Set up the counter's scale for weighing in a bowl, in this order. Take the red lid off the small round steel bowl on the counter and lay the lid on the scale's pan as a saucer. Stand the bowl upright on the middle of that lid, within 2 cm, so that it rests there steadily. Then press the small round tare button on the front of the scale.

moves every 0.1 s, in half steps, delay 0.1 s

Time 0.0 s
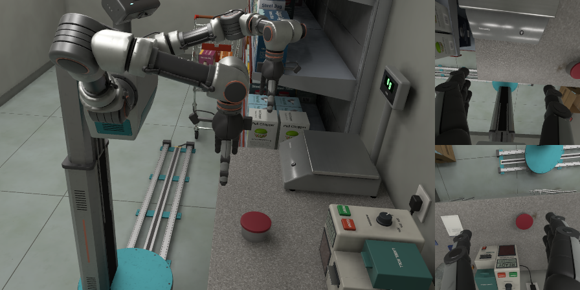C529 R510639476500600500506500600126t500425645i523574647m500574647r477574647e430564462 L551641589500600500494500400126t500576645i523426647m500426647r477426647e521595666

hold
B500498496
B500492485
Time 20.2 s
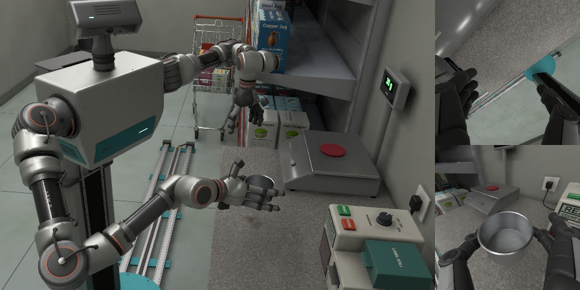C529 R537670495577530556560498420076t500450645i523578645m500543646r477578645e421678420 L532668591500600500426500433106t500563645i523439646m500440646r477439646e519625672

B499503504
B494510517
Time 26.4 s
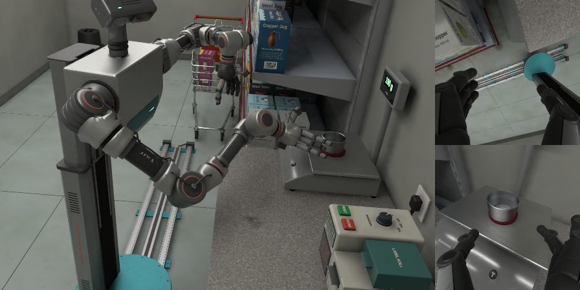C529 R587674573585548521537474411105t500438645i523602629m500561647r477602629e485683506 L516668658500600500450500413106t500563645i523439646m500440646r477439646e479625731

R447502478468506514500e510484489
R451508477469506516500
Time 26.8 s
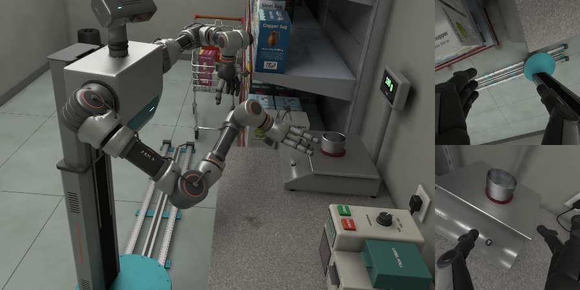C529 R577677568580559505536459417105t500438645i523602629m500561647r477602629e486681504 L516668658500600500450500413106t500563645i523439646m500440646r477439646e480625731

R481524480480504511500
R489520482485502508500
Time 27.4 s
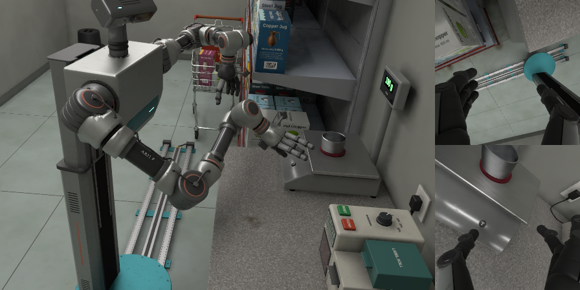C529 R574681564576564498538453420105t500438645i523602629m500561647r477602629e486681503 L516668658500600500450500413106t500563645i523439646m500440646r477439646e480625731

R500500500
hold
hold
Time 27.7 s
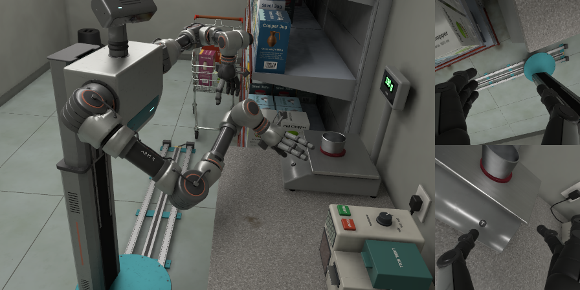C529 R574681564576565498538453420105t500438645i523602629m500561647r477602629e486681503 L516668658500600500450500413106t500563645i523439646m500440646r477439646e480625731

R518506498
R533514494e508488498
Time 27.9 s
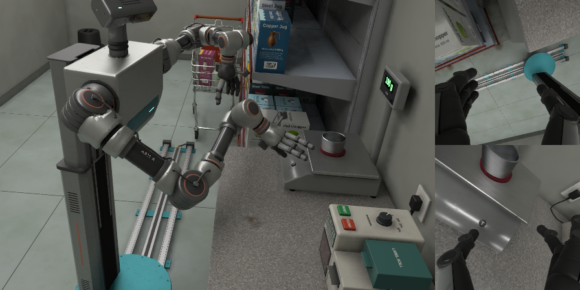C529 R577682563576565498538453420105t500438645i523602629m500561647r477602629e486680503 L516668658500600500450500413106t500563645i523439646m500440646r477439646e480625731

R534520496
R528524495
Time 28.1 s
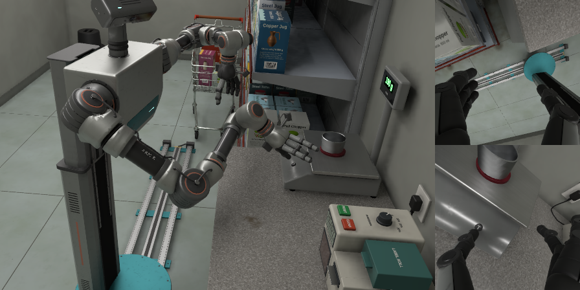C529 R581685563576565498538453420105t500438645i523602629m500561647r477602629e487679503 L516668658500600500450500413106t500563645i523439646m500440646r477439646e480625731

R518520498
R510516500
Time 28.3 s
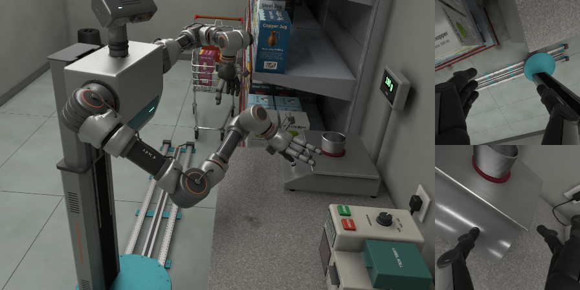C529 R582687563576565498538453420105t500438645i523602629m500561647r477602629e487679503 L516668658500600500450500413106t500563645i523439646m500440646r477439646e480625731

R506514500
R506512499
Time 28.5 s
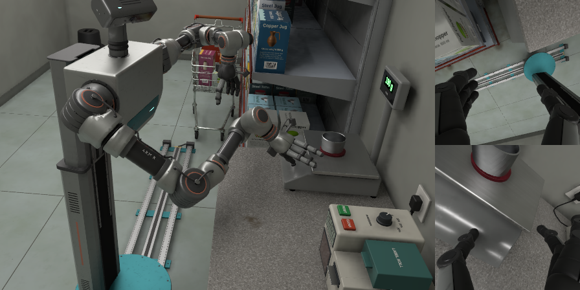C529 R583687563576565498538453420105t500438645i523602629m500561647r477602629e486680504 L516668658500600500450500413106t500563645i523439646m500440646r477439646e480625731

R504508499t500499500
hold
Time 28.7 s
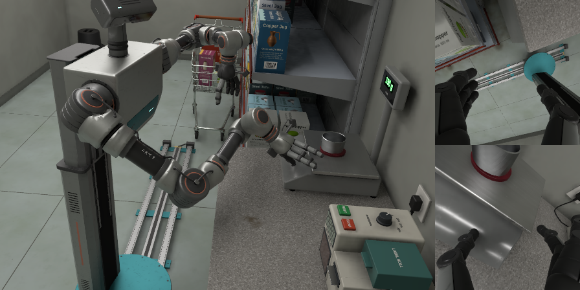C529 R583688563576565499538454420105t500438645i523602629m500561647r477602629e486680504 L516668658500600500450500413106t500563645i523439646m500440646r477439646e480625731

hold
R492488500
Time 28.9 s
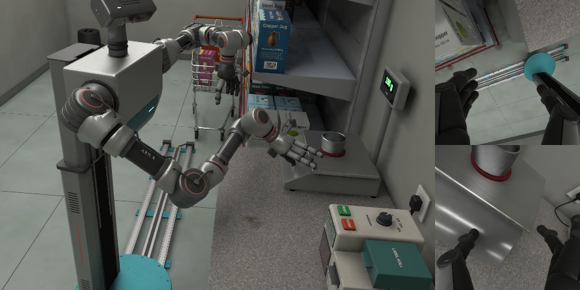C529 R583688563576565499538454420105t500438645i523602629m500561647r477602629e486680503 L516668658500600500450500413106t500563645i523439646m500440646r477439646e480625731

R478468501
R464446503e506490492
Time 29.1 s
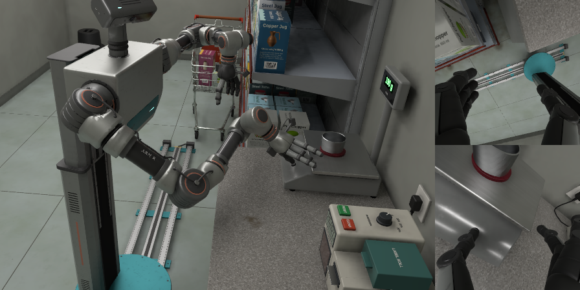C529 R580683563576565499538453420105t500438645i523602629m500561647r477602629e486680503 L517668658500600500450500413106t500563645i523439646m500440646r477439646e479625731

R451436504e508486492
R449434502e507486496
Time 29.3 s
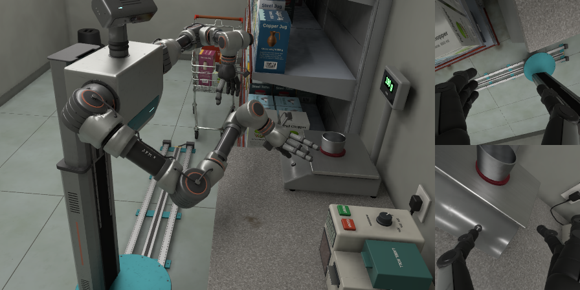C529 R575678563576564499538453420106t500438645i523602629m500561647r477602629e487678502 L516668658500600500450500413106t500563645i523439646m500440646r477439646e480626731

R451438502e509486502
R456446505
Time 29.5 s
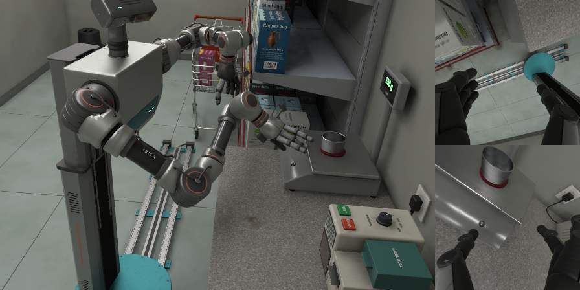C529 R570671563577564498538453420106t500437645i523602629m500561647r477602629e488677502 L516668658500600500450500413106t500563645i523439646m500440646r477439646e480625731

R462454503
R469462501
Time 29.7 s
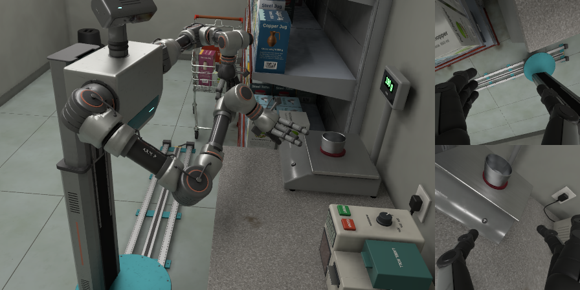C529 R566665564577564498538453420106t500437645i523602629m500561647r477602629e489676503 L516668658500600500450500413106t500563645i523439646m500440646r477439646e480625731

R476470502
R486484501
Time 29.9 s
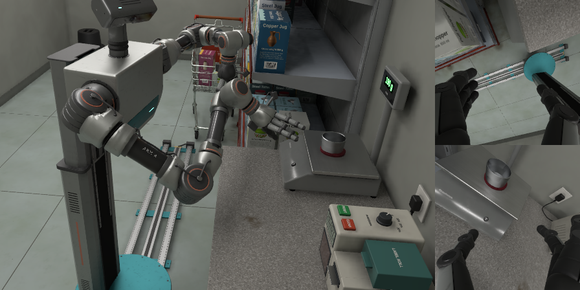C529 R562662564577564498538453420106t500437645i523602629m500561647r477602629e489676503 L516668658500600500450500413106t500563645i523439646m500440646r477439646e480625731

hold
hold
